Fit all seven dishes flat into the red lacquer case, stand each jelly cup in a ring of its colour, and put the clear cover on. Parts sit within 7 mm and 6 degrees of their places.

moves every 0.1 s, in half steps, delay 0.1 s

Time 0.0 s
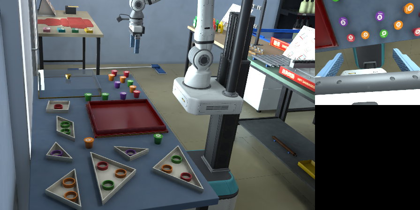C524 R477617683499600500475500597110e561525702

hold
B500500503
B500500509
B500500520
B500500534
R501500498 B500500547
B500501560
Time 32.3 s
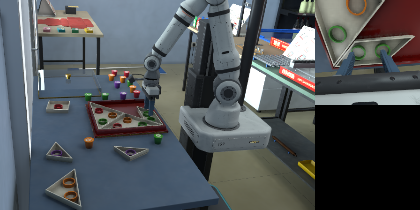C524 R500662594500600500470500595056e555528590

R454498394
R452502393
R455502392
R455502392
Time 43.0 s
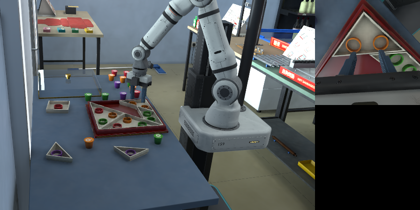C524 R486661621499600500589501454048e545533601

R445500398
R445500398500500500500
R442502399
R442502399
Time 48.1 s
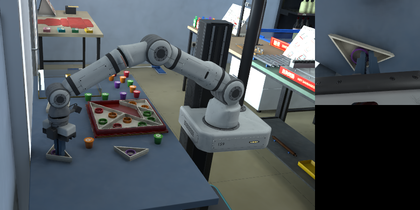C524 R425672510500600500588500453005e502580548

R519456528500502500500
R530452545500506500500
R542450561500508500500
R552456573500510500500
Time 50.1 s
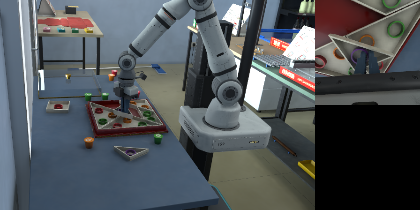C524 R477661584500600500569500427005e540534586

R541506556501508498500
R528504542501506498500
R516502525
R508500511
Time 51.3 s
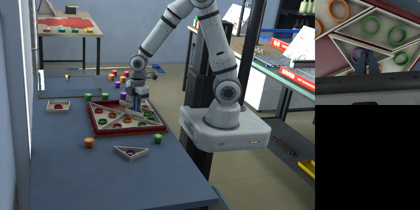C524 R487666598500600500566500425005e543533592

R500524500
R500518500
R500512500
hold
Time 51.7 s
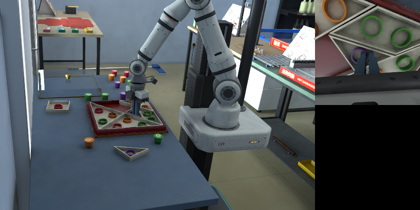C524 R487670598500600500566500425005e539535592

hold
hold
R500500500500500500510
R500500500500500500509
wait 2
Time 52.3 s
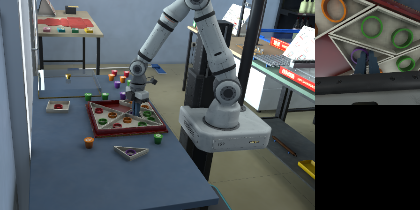C524 R487671598500600500566500425006e538535592

hold
hold
R500490500
R500472500
R498454490500498500500
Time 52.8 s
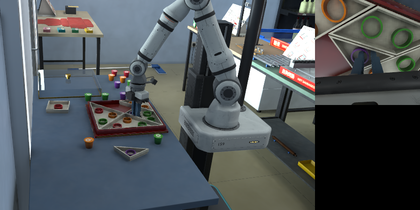C524 R487670598500600500566500425014e538535592

R499446472502496501500
R498454444500490500500
R496474414500484500500
R494494392500480500500
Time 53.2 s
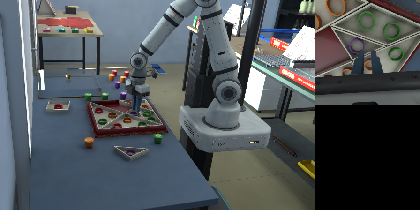C524 R487661592500600500568500427014e546531589

R493504385500480500500
R496504384498480499500
R495504386498478499500
R493506385500478500500
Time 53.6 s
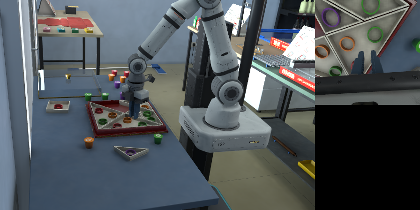C524 R485660570500600501578501437014e546532581

R493510385500478500500
R494510384497480501500
R494510384497480501500
R494510392498480499500
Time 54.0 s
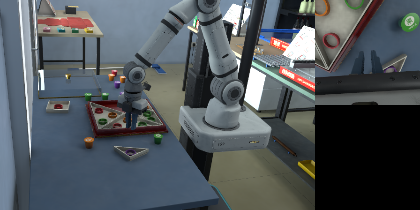C524 R484662547500600501586501449014e542535571

R493510406498482499500
R495508425498486499500
R497506446499490502500
R499504468
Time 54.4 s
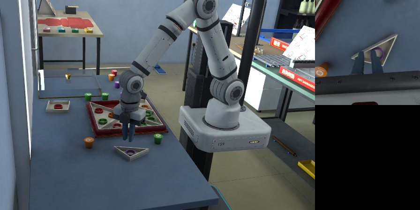C524 R483663528500600500592500460014e539538561

R499502486
R499500497498500499500
R500500500
hold
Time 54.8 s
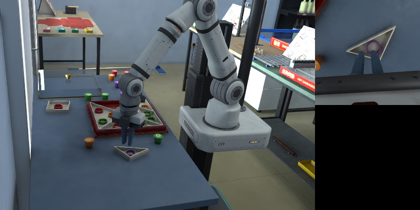C524 R483664523499600500593501462014e538540559

R500502500
R500514500
R502528501
R502538501
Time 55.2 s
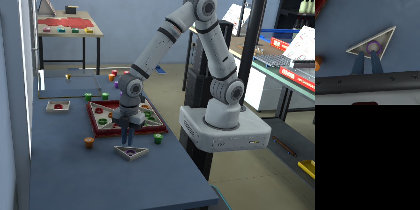C524 R483665524500600500593500462014e538540559

R502538501
R500532500
R500522500
hold
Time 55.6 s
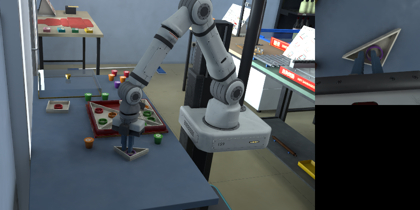C524 R483672524500600500593500462014e534543556

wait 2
R500500500
hold
R500500500500500500486
hold
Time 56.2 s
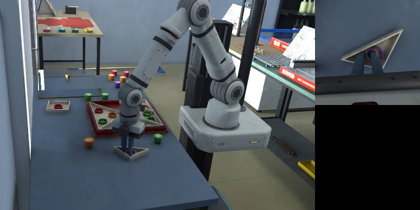C524 R483674524500600500593500462014e533544556

hold
hold
hold
hold
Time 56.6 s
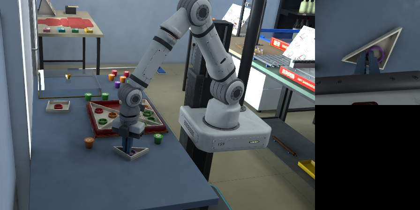C524 R483674524500600500593500462005e533544556

R500494500
R500486500
R497474505
R493464517500498500500
R486458535500496500500
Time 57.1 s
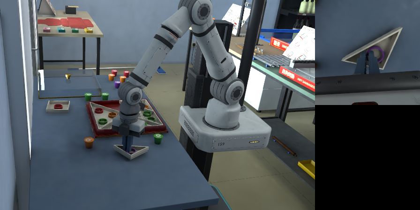C524 R483671524500600500593500462005e534542557

R476456558500494500500
R469456576500494500500
R464456589501492498500
R462466597501490498500
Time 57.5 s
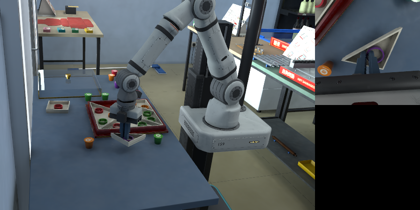C524 R479662534500600499594500466005e537538565

R459484603502490501500
R459498607502492501500
R459502607502492501500
R457502606500490500500
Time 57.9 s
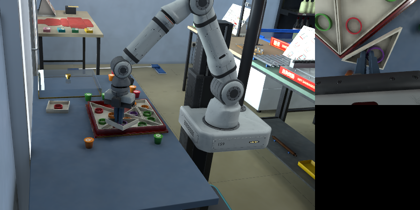C524 R471658555500600500596500472005e536537574

R457504606500490500500
R457504606500490500500
R457506606502490501500
R458506605502490501500
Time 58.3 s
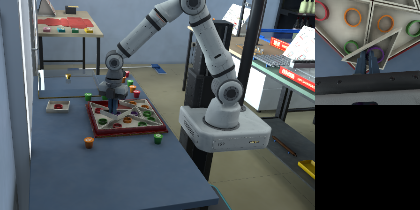C524 R462659576500600499598500478005e531539583

R458506605502492501500
R457506606500492500500
R457506606500490500500
R461508599502490501500
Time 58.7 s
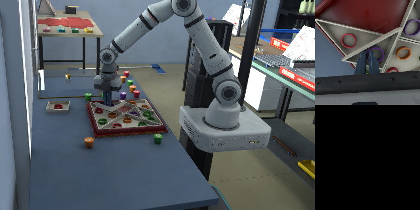C524 R454660598500600500599500484005e525543592

R466506586502492501500
R473506567502494501500
R481504549500496500500
R487502529
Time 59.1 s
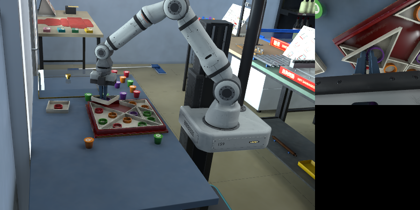C524 R447661616500600500600500490005e520548601

hold
R499500502
hold
hold
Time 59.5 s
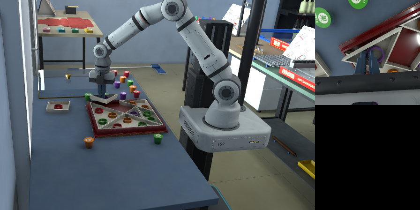C524 R445662620500600500600500491005e518549603

R500508500500504500500
R502518501500508500500
R502526501500508500500
R500526500
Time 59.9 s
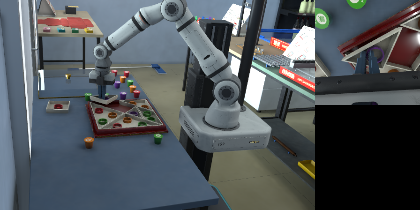C524 R445663620500600500599500489005e518550603

R500526500
R500524500
R500518500
R500512500
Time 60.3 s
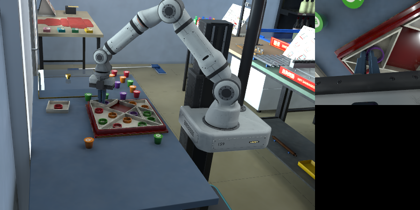C524 R445669620500600500599500487005e515552603

hold
hold
hold
R500502500500500500510
hold
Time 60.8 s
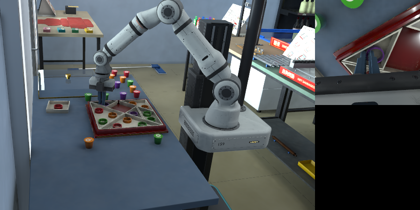C524 R445670620500600500599500487005e515553604

hold
hold
hold
hold
R500488500
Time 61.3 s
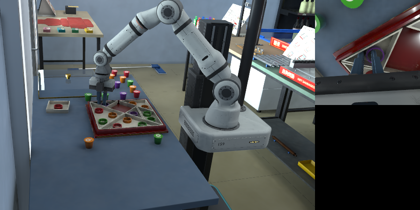C524 R445671620500600500599500487015e515553604

R501470498
R492454498500498500500
R473448495500496500500
R444458491500492500500
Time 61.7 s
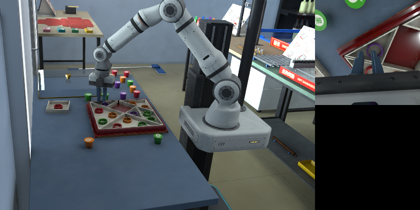C524 R444664620500600500599500488015e517551603

R416478483500486500500
R398498480500482500500
R390506478500482500500
R389508479500482500500
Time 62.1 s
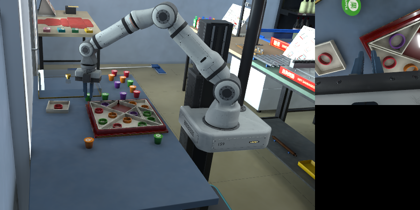C524 R427660616500600500600500497015e510557602

R389510479500482500500
R395512480500482500500
R407512483501484503500
R428510487501488503500
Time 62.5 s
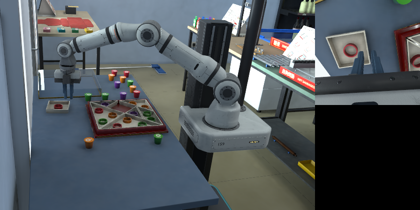C524 R405662612501600500600499510015e495577600

R448506491499492502500
R469504495499494502500
R486502497
hold
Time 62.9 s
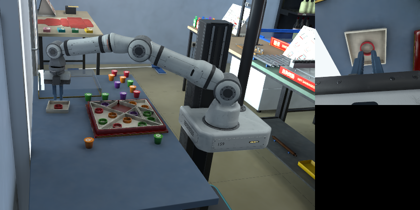C524 R396663610500600500599500516015e488593599

hold
hold
R500500500500502500539
R500504500
R502510501
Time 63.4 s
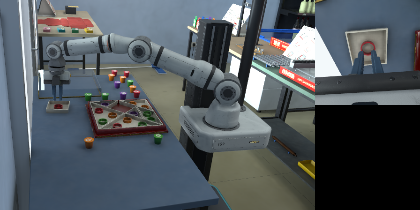C524 R396664610500600500599500515015e488594599

R502512501
R502512501
R502516501
R502526501
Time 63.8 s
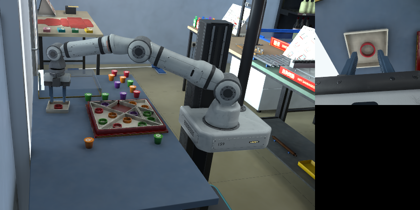C524 R396666611500600500599500515048e488594599

R500534500
R500532500
R500522500
R500510500
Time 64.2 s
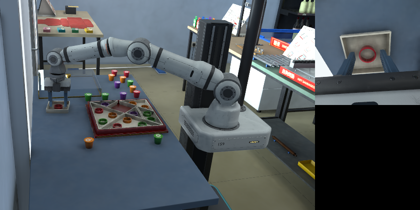C524 R396672611500600500599500515054e487596600

hold
hold
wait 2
R500500500500500500474
hold
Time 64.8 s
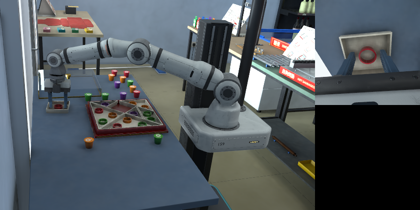C524 R396673611500600500599500515054e487596600

hold
hold
hold
hold
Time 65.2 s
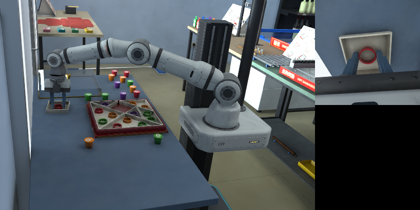C524 R396673611500600500599500515038e487597600

R501498498
R501490498
R503478499
R509466500500502500500
R520458501500504500500
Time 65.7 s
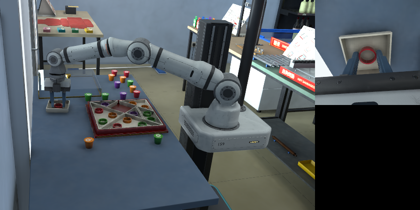C524 R396671611500600500599500515038e487595599

R539450503500510500500
R559446504500516500500
R581452505501520498500
R593466504501522498500
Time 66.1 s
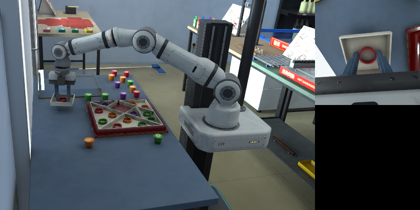C524 R403662611499600500600501508038e493581599

R602484504500524500500
R605494506500526500500
R608500505499528497500
R606504504499528497500
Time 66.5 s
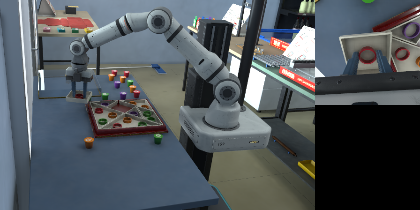C524 R423658612499600500600501492038e507560599

R605506506501526498500
R607506507500526500500
R606506504500526500500
R604506505500526500500
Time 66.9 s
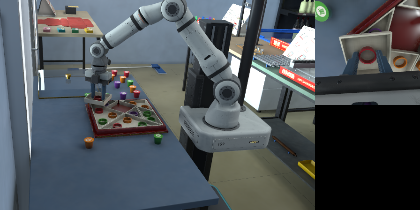C524 R445659613499600500596501473038e520548599

R595506505501524498500
R580506504499520497500
R558506501499514497500
R539504503500510500500
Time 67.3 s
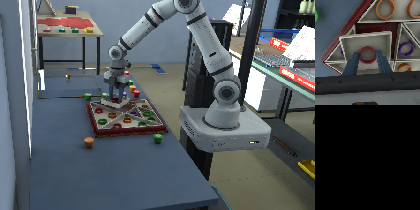C524 R464661614499600500591501458038e531540599

R521502502
hold
hold
hold
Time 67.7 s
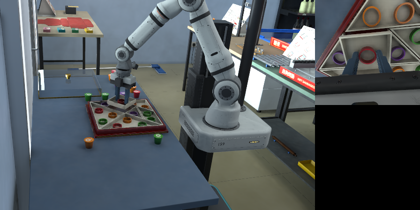C524 R469662615499600500589501454038e534538599

hold
R500508500
R500518500
R502526501
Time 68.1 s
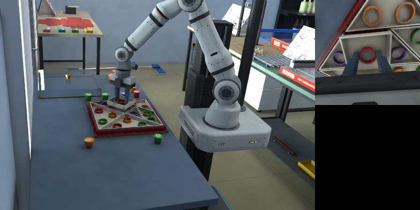C524 R469663615499600500589501454038e533538599

R500526500
R500526500
R500524500
R500518500
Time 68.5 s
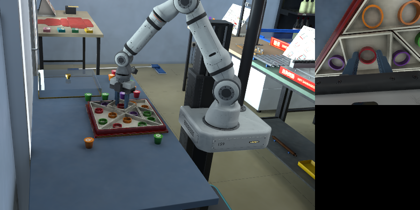C524 R469668615499600500589501454038e530540600

R501512498
hold
R500502500
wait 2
R500500500500500500516
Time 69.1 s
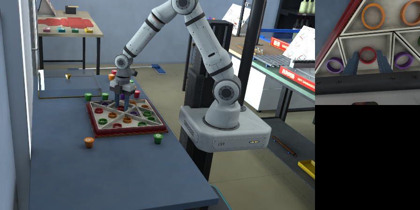C524 R469670615499600500589501454038e528542601

hold
hold
hold
hold
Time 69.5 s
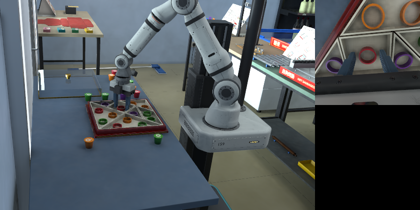C524 R469670615499600500589500454054e528542601

hold
R500490500
R500474500
R494456508
R483450523
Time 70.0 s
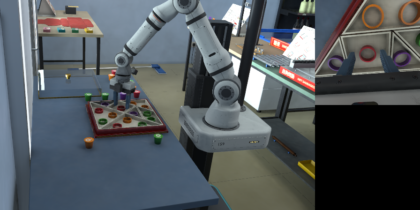C524 R469667615499600500589501454054e529541600

R466456547
R449474570
R435488588
R431496592
